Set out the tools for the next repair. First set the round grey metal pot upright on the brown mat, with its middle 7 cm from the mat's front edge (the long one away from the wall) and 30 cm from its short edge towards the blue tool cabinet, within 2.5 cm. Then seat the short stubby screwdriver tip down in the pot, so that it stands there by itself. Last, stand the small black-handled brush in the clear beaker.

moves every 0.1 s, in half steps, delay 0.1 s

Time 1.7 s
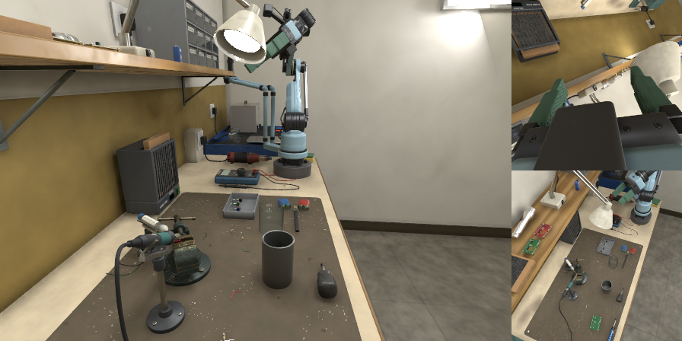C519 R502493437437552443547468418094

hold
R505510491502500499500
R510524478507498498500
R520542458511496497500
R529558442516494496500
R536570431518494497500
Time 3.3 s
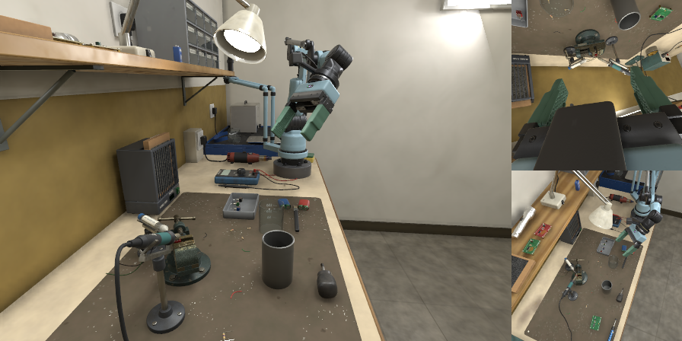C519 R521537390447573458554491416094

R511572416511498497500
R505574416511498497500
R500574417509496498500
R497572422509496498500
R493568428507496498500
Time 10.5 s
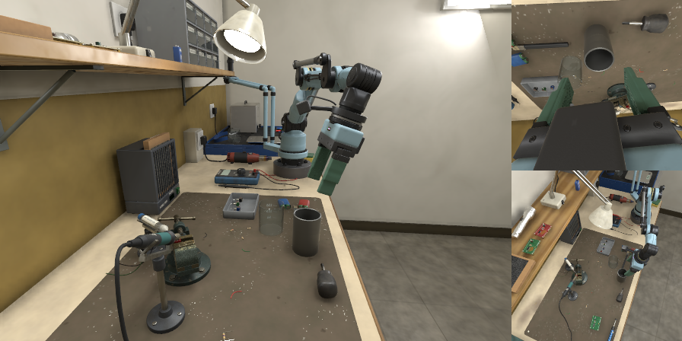C519 R535558381472596501498500400076

R511496497499536483500
R512498495497536482500
R512498493495536482500
R510500493493536481500
R511500491493536481500
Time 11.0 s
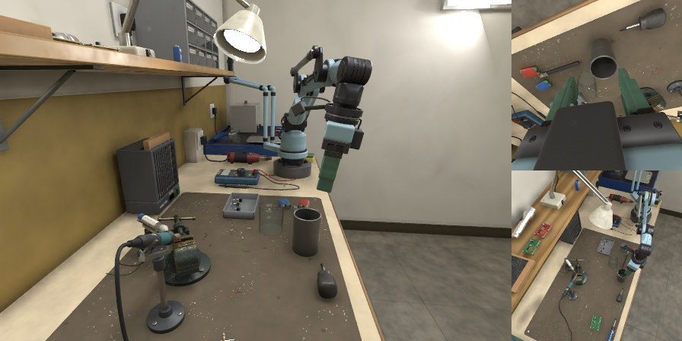C519 R538557380489599504467500406060

R509502490492536483500
R510502488492538483500
R510504488490536485500
R508506486490536485500
R506508485489536487500
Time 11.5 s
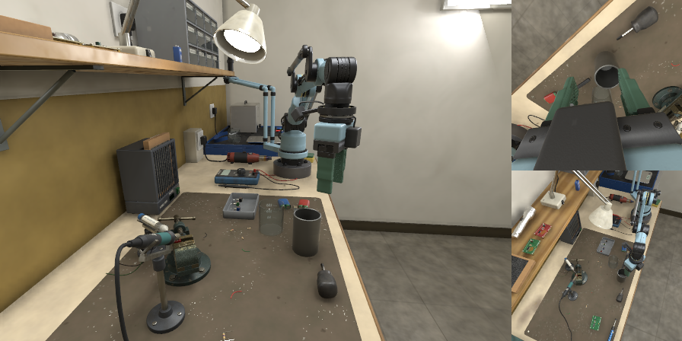C519 R540558377503600498439500421060

R505508483487538486500
R505508483487538488500
R503510482486536490500
R503512480486536490500
R502514478484538491500
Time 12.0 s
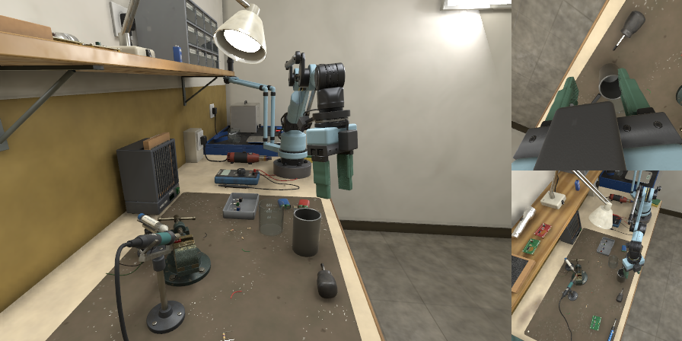C519 R541560373511598484417500444060

R500514477484536491500
R498518477483536493500
R497520474485538494500
R495522472485538496500
R493526471485538496500
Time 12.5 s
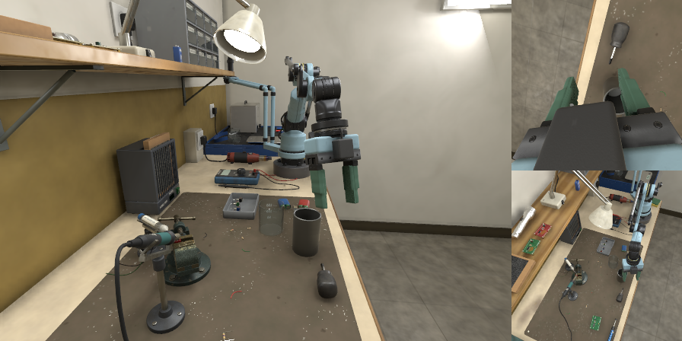C519 R541564367509594467404500474060

R492530471484536498500
R488536468484538500500
R487538465485538500500
R483540464487538501500
R482540466489534501500
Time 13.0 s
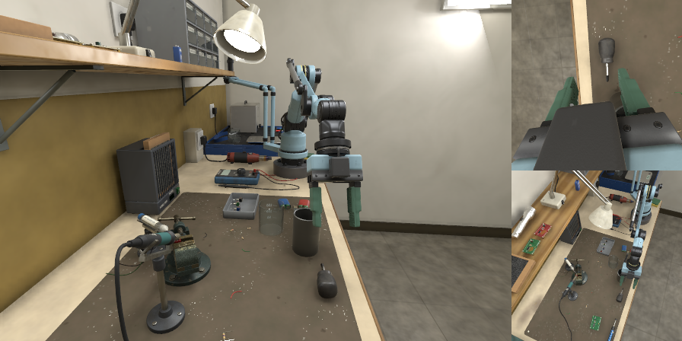C519 R538573359497589454400500506060

R486532475494526500500
R490522483496518501500
R494510492498510501500
hold
R500500500
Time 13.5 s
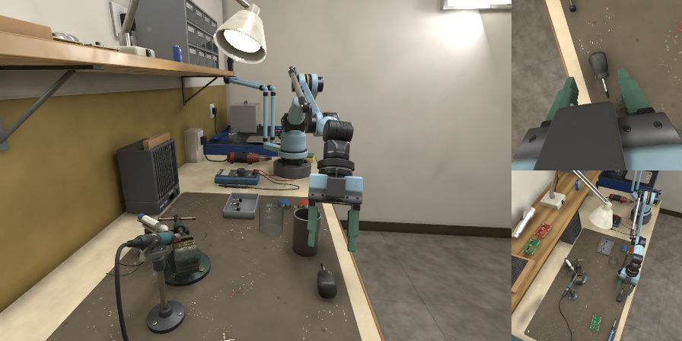C519 R536579354488586451403500524060

hold
hold
R497520489500502500500
R494542478500504500500
R492558469500504500500
R491562466500504500500
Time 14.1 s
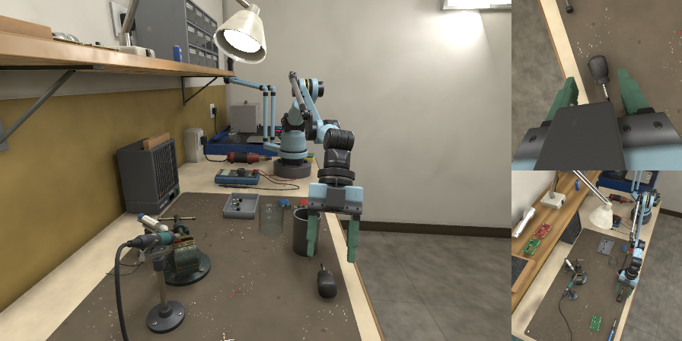C519 R535586350487586452403500526060

R492554471
R494540478
R497520487
hold
R500500500
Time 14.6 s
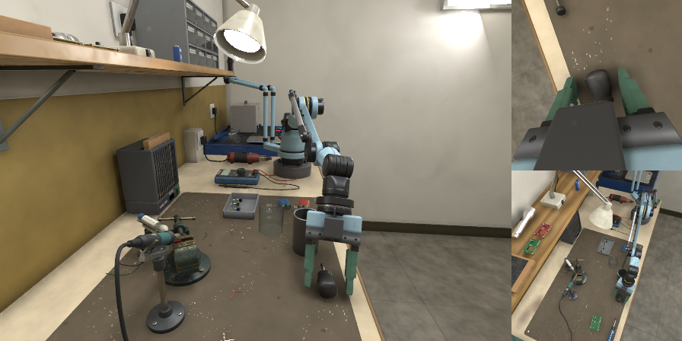C519 R533594346487586452404500527060

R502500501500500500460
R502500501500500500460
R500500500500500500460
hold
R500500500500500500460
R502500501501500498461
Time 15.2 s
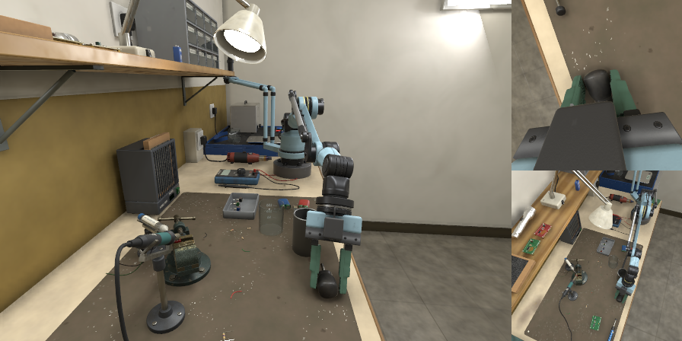C519 R533594346486586452404500527037

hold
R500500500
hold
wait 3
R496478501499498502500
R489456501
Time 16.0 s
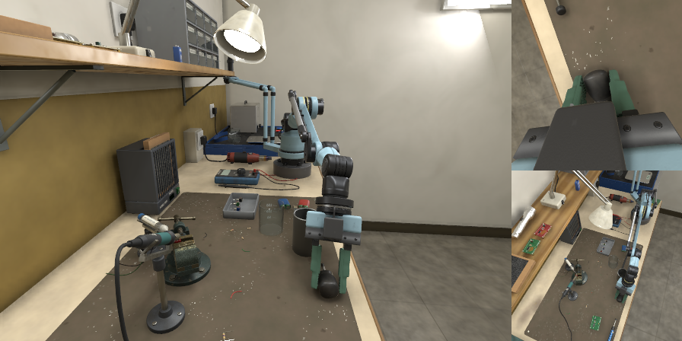C519 R533593346487587452404500526037

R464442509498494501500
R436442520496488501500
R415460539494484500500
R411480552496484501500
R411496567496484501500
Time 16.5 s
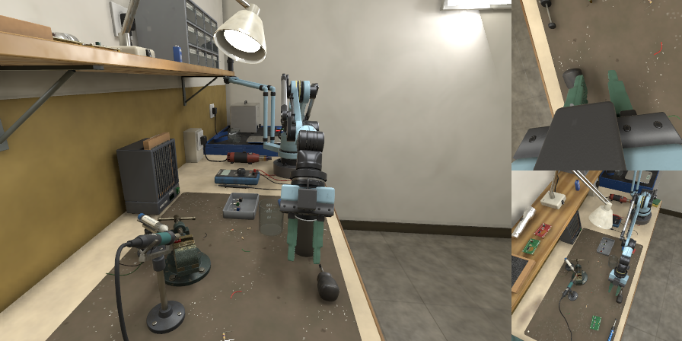C519 R518582353491585448401500517019

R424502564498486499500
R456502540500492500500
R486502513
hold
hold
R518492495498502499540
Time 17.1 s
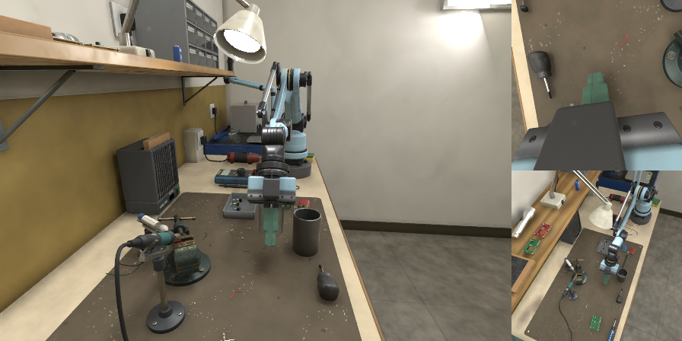C519 R508582361495584446401500510000

R541486488496506501540
R569486482496508501540
R587492479496510501540
R595496479496510501540
R588500481498510501540
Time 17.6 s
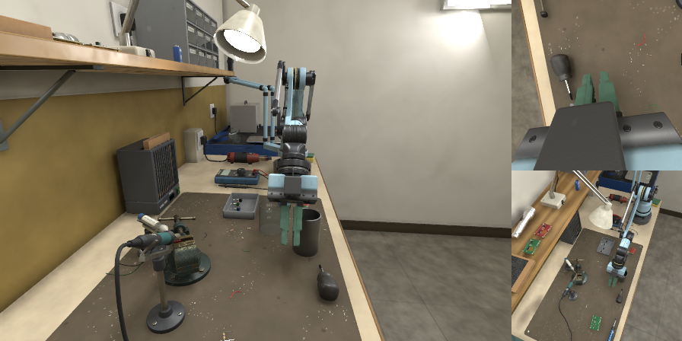C519 R522580357491582444401500516026

R571500484498508499527
R551498489
R526498495500502500500
hold
hold
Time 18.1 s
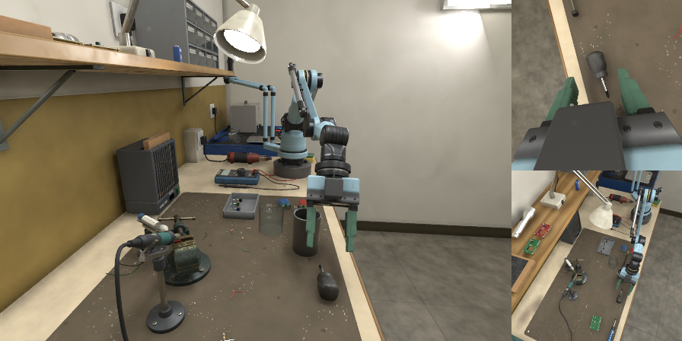C519 R536579354488582444402500521060

R498500499
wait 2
R497520487
R495540474
R492554462
R491556458
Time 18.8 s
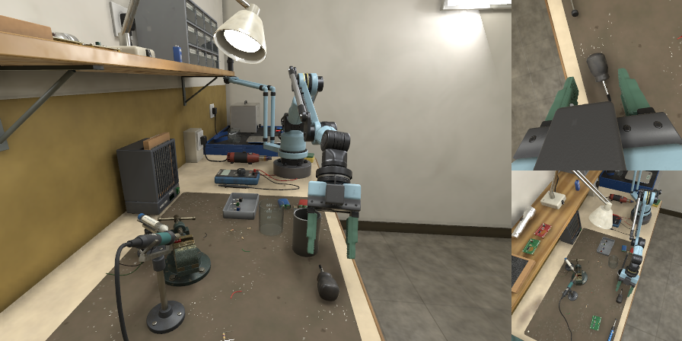C519 R535584351488582444402500521060

R493550465
R497538474
R497520487
hold
hold
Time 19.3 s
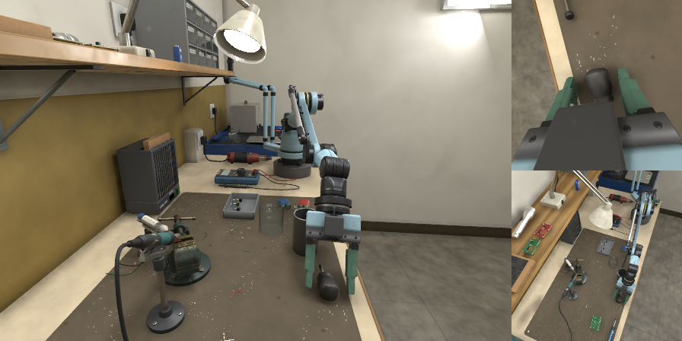C519 R533594344488582444402500521060

R502498501500500500460
R502498501500500500460
R500500500500500500460
hold
hold
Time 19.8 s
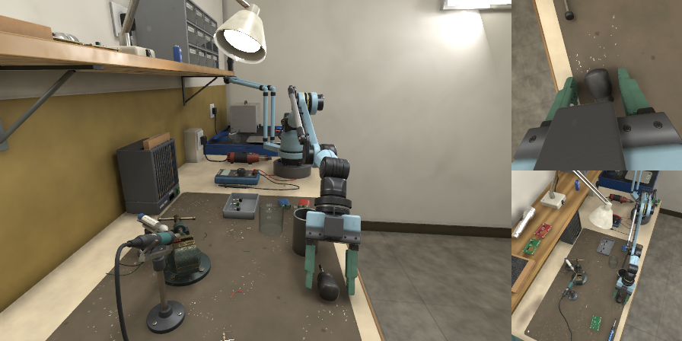C519 R533594344488582444402500521049

R500500500500500500460
R502500501500500500462
hold
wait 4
R500476500
R499450498
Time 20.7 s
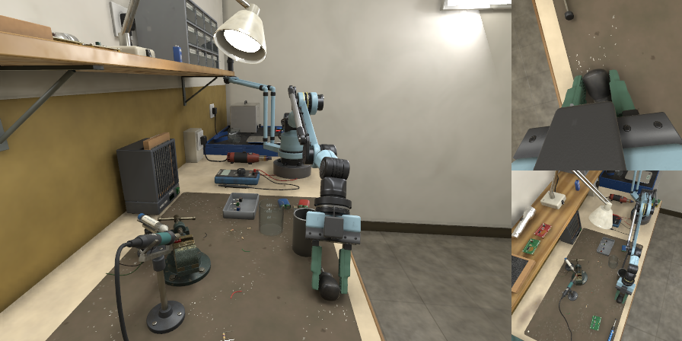C519 R534593344488582444402500521037

R495422495500498500500
R487406496500496500500
R467406514500494500500
R444422536500492500500
R428450559500492500500
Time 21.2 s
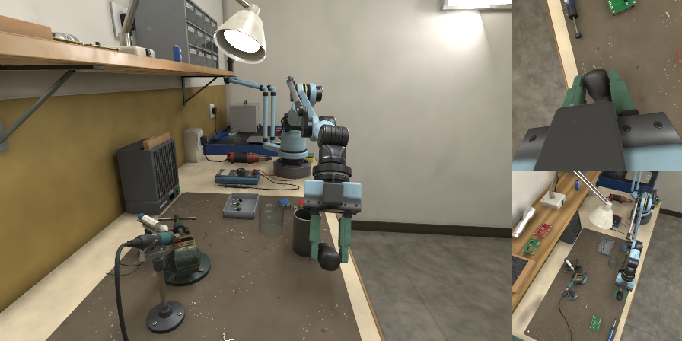C519 R529573346490582444402500518037

R421476574500494500500
R421496584500494500500
R420504586500494500500
R422512586
R424516587502496501500
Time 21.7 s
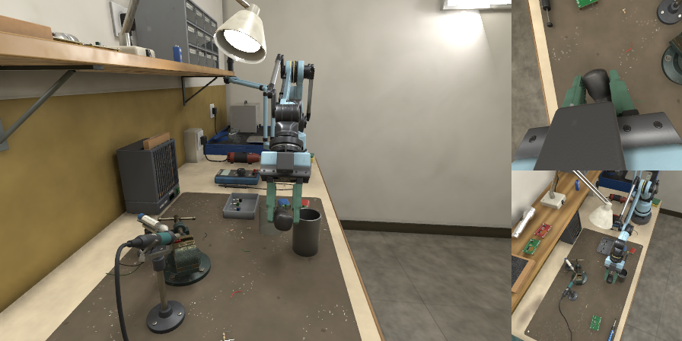C519 R510569365493582443401500512037

R423520589502496501500
R423522589502494501500
R424526587
R424526585500496500500
R426528585500496500500
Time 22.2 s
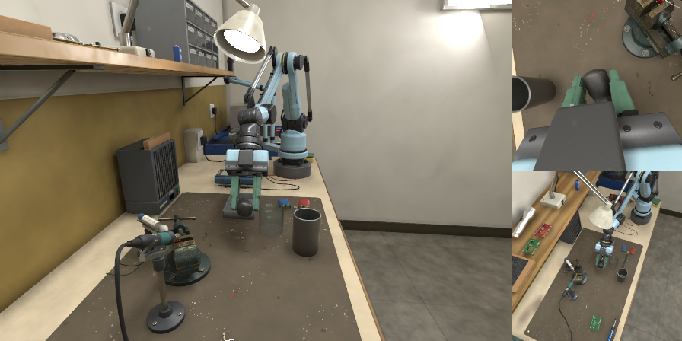C519 R491575387495582443400500508037

R426530585500496500500
R426534585502496501500
R427536583502494501500
R426540581502494501500
R427542577500494500500
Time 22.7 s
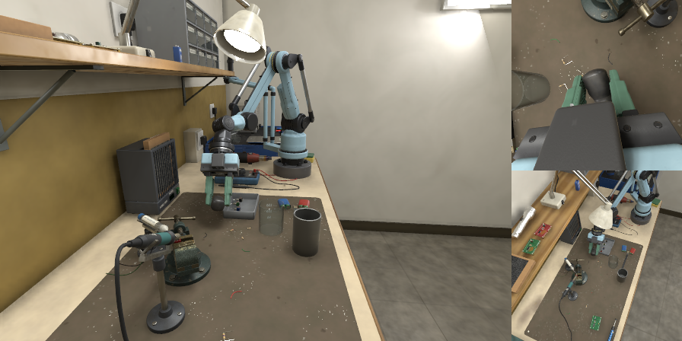C519 R473583409498582442400500504037

R438540566500494500500
R450538554
R468532533502496501500
R483526516502496501500
R495516505
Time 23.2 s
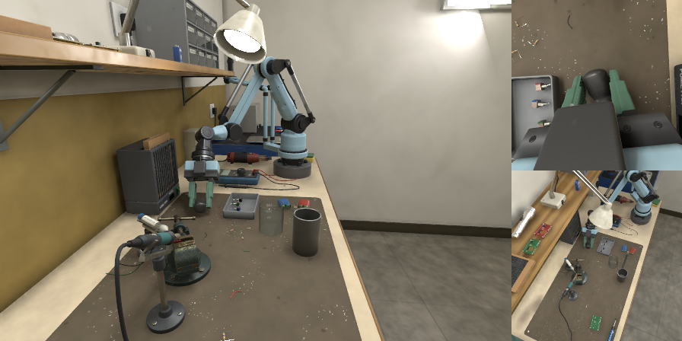C519 R460592422500582442400500499037

R499508502500500500519
hold
hold
hold
hold
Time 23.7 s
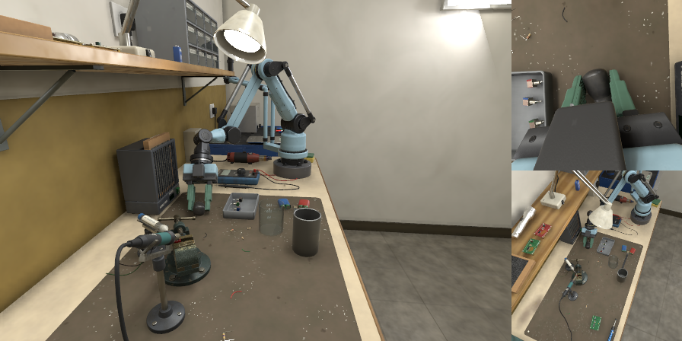C519 R460594422501582443400500499051

hold
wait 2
R501500498508498500500
R501500496516498500500
R502498494527496501500
R502498494533496501500
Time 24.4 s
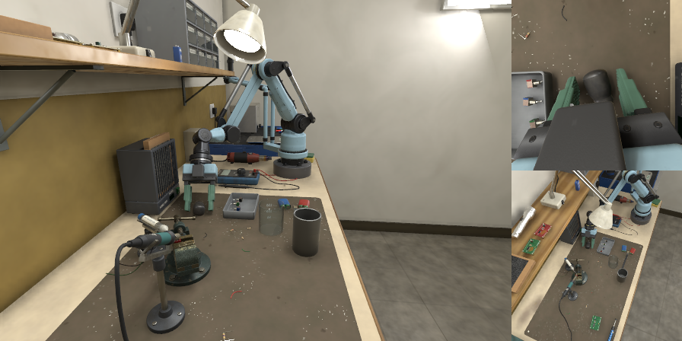C519 R460594422501586449400500498056

R501498496537494502500
R501500496539494502500
R501500496539494502500
R502500494539496502500
R501500496539496502500
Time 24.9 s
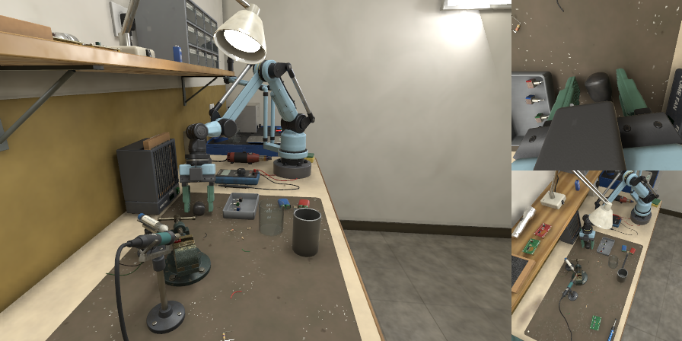C519 R461593421502598479400500493056

R501500496540496505500
R501500496540494505500
R502502494538494504500
R500504494538494504500
R499504496538496506500
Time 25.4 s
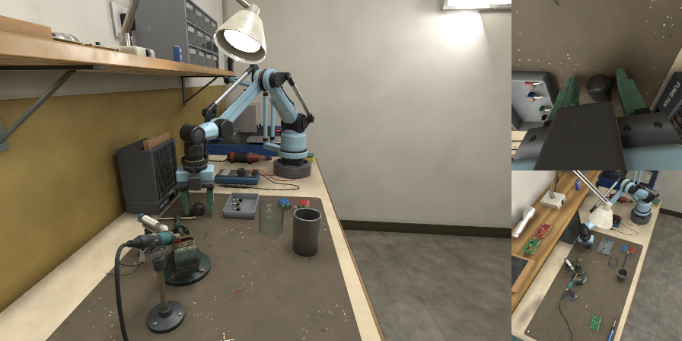C519 R461594420499599513401500489056

R499502496536496506500
R499502496532496505500
R499502496526496503500
R501500498520496503500
R501500498
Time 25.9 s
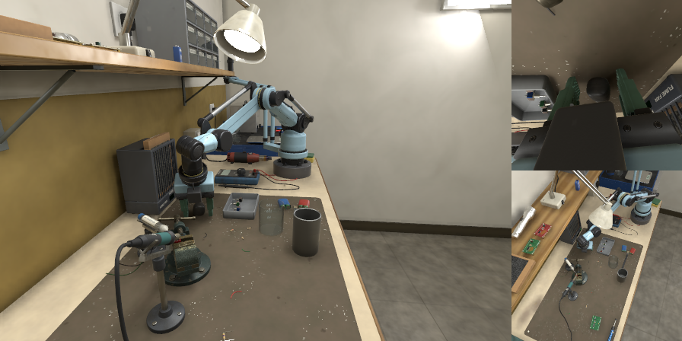C519 R461594418494592539401500485056

hold
hold
R500500500500500500460
R500500500500500500460
R500500500500500500460
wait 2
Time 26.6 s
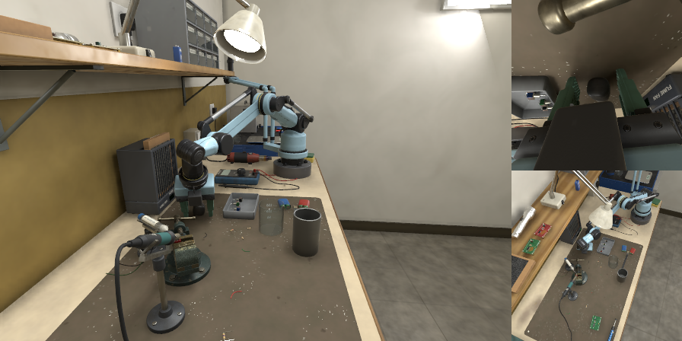C519 R461594418493591542401500484045

R500500500500500500460
R500500500500500500490
R500500500500500500490
R500500500500500500490
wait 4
R504490499494500498500
R511478497488502499500
R526466495478502496500
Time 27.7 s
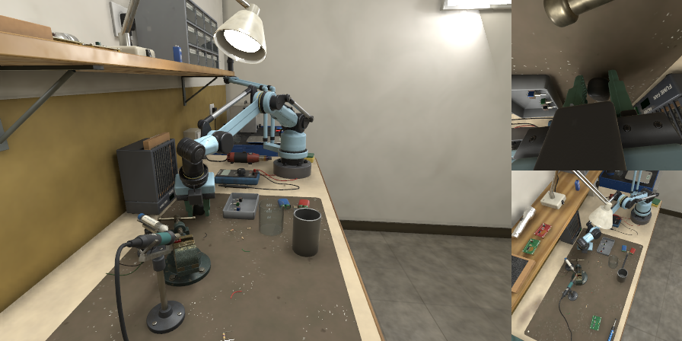C519 R462592418494592538401500485034

R543458493471502494500
R559452489464504494500
R568446488462504494500
R573442485462504494500
R576438482462504494500
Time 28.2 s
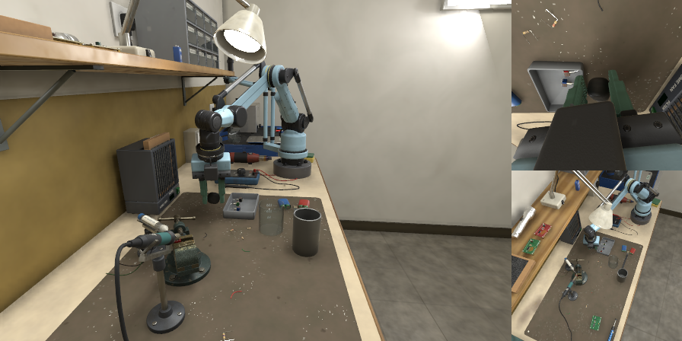C519 R476580415499600510401500487034

R579436478462504496500
R582434475462506496500
R582434473464506496500
R584432467462504496500
R584434461462504496500
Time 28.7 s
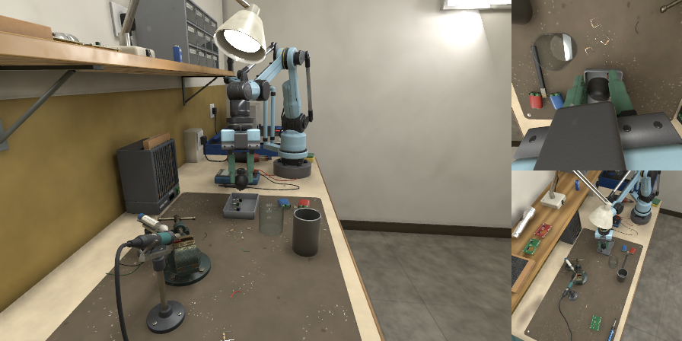C519 R496564408501597477400500492034

R581438454462504496500
R581444448462506496500
R579452441461504498500
R576464430461504498500
R573474423461504498500
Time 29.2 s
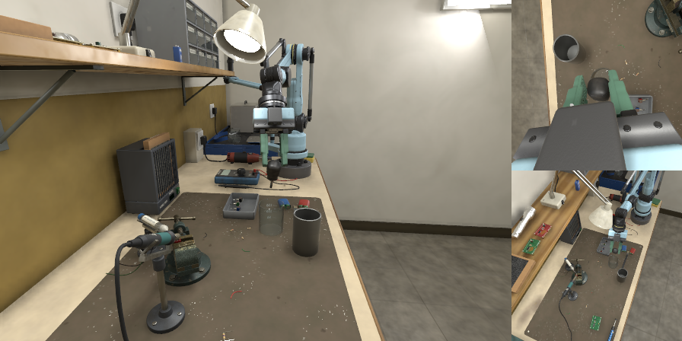C519 R516551394502584446400500496034

R566486419463504498500
R557496420467502499500
R543504435473502499500
R529506454482500499500
R513504477
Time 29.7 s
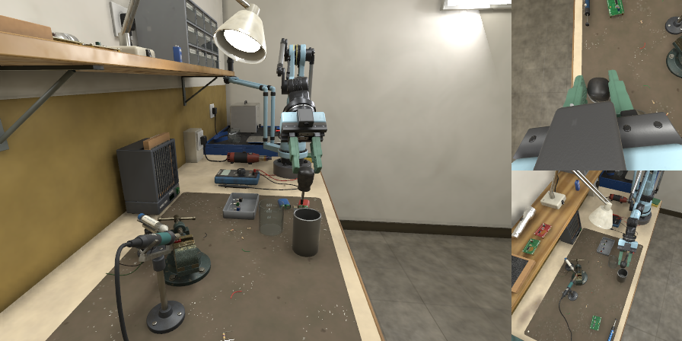C519 R529549377501568427400500498034

R505502491498500501500
hold
hold
hold
R498522501
R498546499
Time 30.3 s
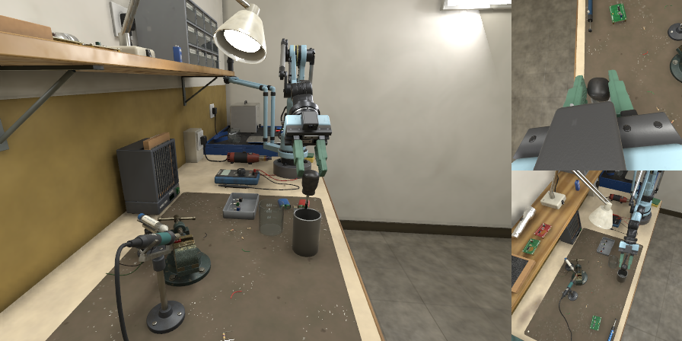C519 R530550376501567426400500498034

R500562500
R500568500
R500566500
R500558500
R499542502
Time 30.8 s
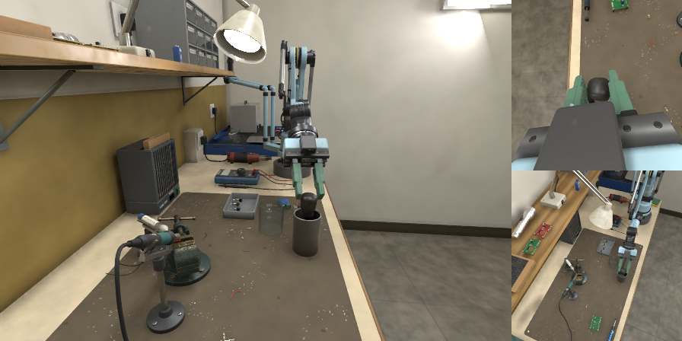C519 R529565376501567426400500498034

R499528502
R500514500
R500506500500500500514
R500502500
hold
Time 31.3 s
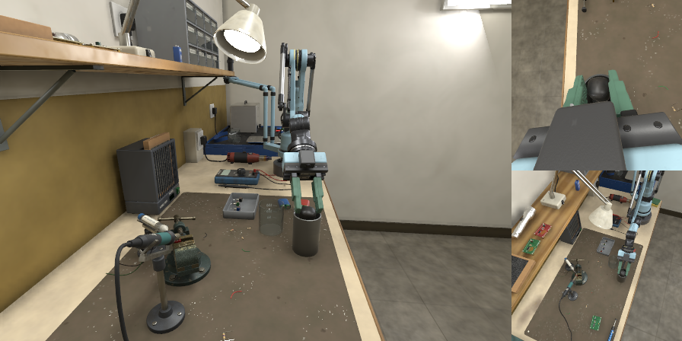C519 R529571376501567426400500498034

hold
hold
hold
hold
hold
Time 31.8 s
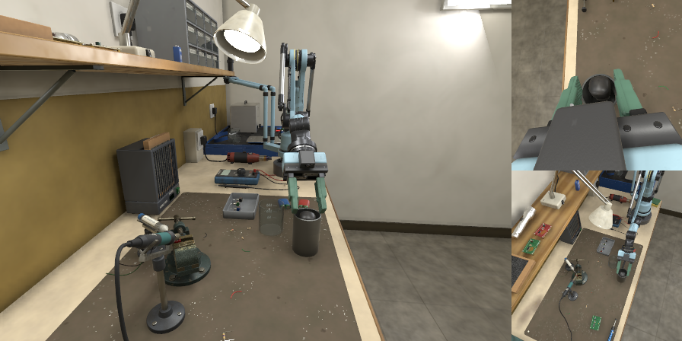C519 R529571376501567426400500498048

R501482513
R500468529504500499500
R499472562515504500500
R500488591525506501496
R499502614531508500500
R499514622534508499500
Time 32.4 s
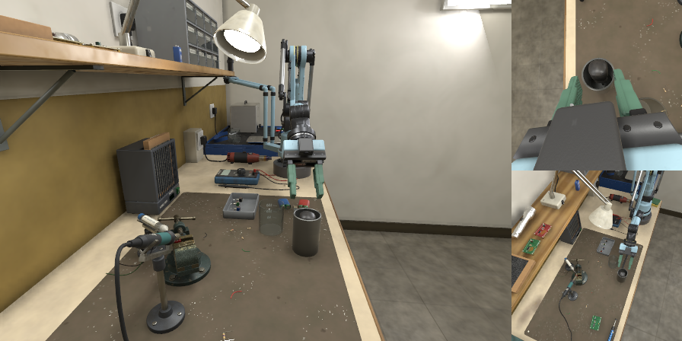C519 R529566390499575434400500501048

R499526622532508498500
R500538618527508499500
R501546610523508500500
R502550598519506499500
R501546573513504499500
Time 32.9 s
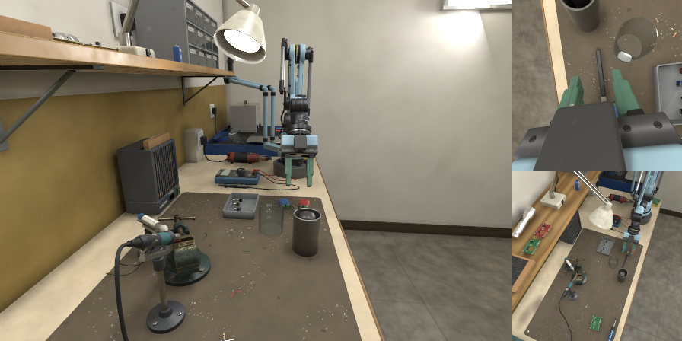C519 R530574419496588453400500508044

R500536546509504498500
R500522521
R502508507
R502502501502500501500
R500500500
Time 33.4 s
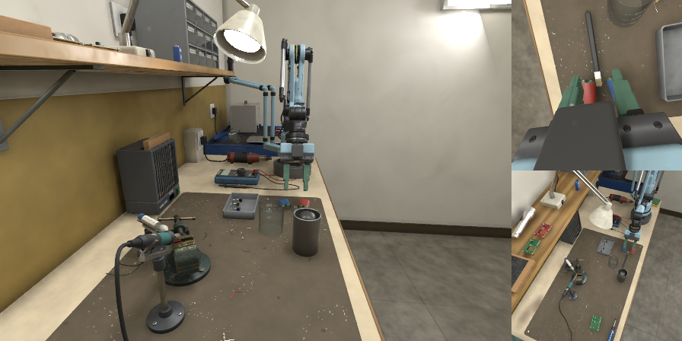C519 R530580427496590457400500510044

hold
R500510494
R500528485
R500548477
R500558471
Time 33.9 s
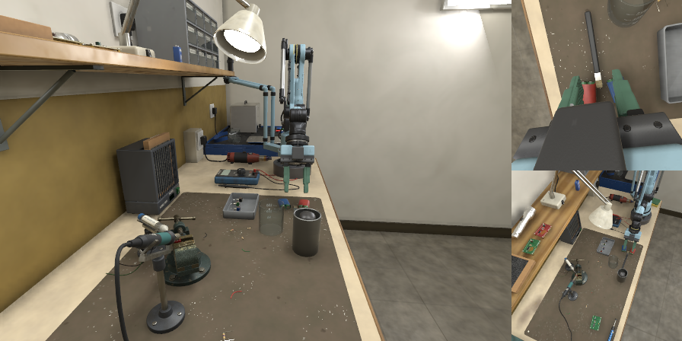C519 R530584425496591458400500510044

R499556473
R500544477
R499528487
R500514494
hold
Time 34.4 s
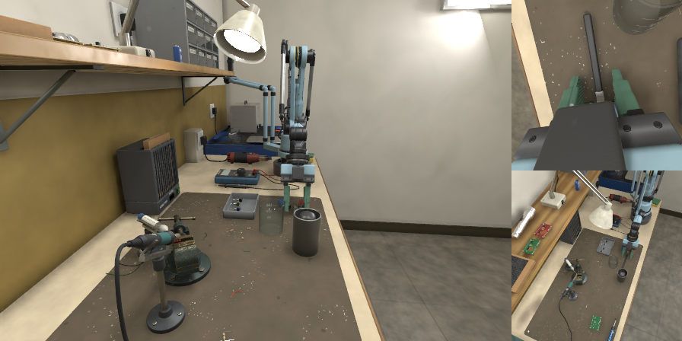C519 R530595420496591458400500510044

hold
R500498500500500500460
R500498500500500500460
R500500500500500500460
hold
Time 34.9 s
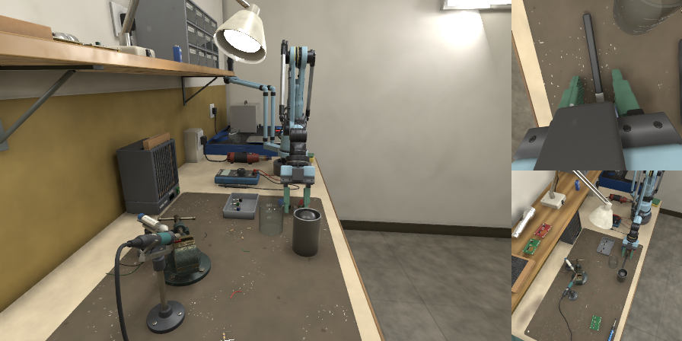C519 R530595420496591458400500510044

R500500500500500500461
hold
hold
hold
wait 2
R500478500
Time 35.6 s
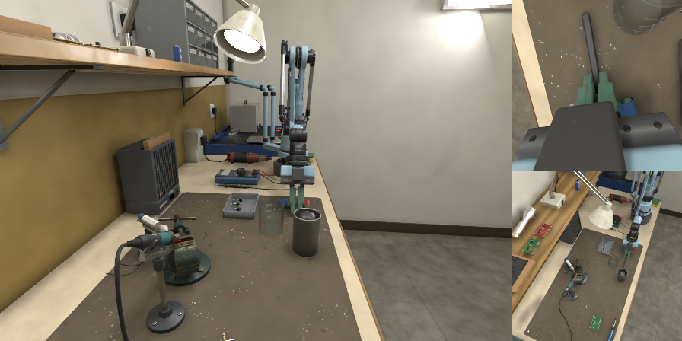C519 R530595420496591458400500510010

R500456500
R500442500506492500500
R498440499515484500500
R495446496521476500500
R491452493523472500500
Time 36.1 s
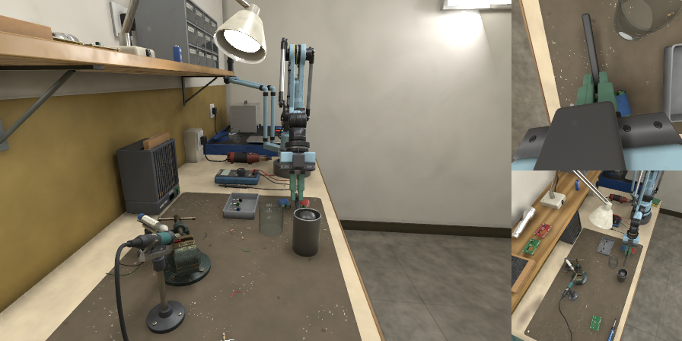C519 R529582420500594466400500500010

R489456489522470502500
R487458488522470502500
R485458487524468505500
R482460489524470505500
R480460488523470506500
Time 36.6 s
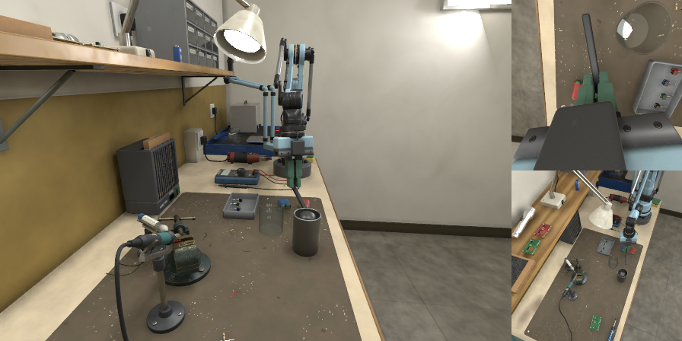C519 R526571417504599486403500474010

R481462486523470508500
R480464484524470511500
R480468484523470513500
R478470483522472512500
R477472485521472514500
